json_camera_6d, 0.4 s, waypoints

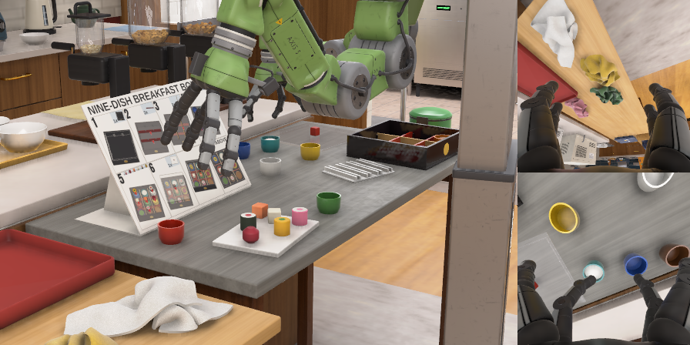R 36 -160 2397, 0 96 27, -86 14 -49, 126, tips 18 -98 132, 18 104 128, -18 57 150, -18 -21 148. L -90 -30 1237, -34 94 11, 43 25 -86, 126, tips 18 74 147, 18 -74 147, -18 -74 147, -18 74 147. Base. Camera 642, 0 -96 -28
{"right": {"position": [0.036, -0.160, 2.397], "rotation": [0.511, 0.232, -0.828, -0.859, 0.142, -0.491], "gripper": 0.126, "thumb": [0.018, -0.098, 0.132], "index": [0.018, 0.104, 0.128], "middle": [-0.018, 0.057, 0.150], "ring": [-0.018, -0.021, 0.148]}, "left": {"position": [-0.090, -0.030, 1.237], "rotation": [0.836, 0.244, 0.491, 0.434, 0.254, -0.865], "gripper": 0.126, "thumb": [0.018, 0.074, 0.147], "index": [0.018, -0.074, 0.147], "middle": [-0.018, -0.074, 0.147], "ring": [-0.018, 0.074, 0.147]}, "base": [0.000, 0.000, 0.000]}

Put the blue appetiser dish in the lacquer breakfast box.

{"right": {"position": [-0.018, -0.124, 2.397], "rotation": [0.555, 0.233, -0.798, -0.831, 0.125, -0.541], "gripper": 0.126, "thumb": [0.018, -0.098, 0.132], "index": [0.018, 0.104, 0.128], "middle": [-0.018, 0.068, 0.147], "ring": [-0.018, -0.012, 0.146]}, "left": {"position": [-0.090, -0.030, 1.237], "rotation": [0.836, 0.244, 0.492, 0.434, 0.255, -0.864], "gripper": 0.126, "thumb": [0.018, 0.074, 0.147], "index": [0.018, -0.074, 0.147], "middle": [-0.018, -0.074, 0.147], "ring": [-0.018, 0.074, 0.147]}, "base": [0.000, 0.000, 0.000]}
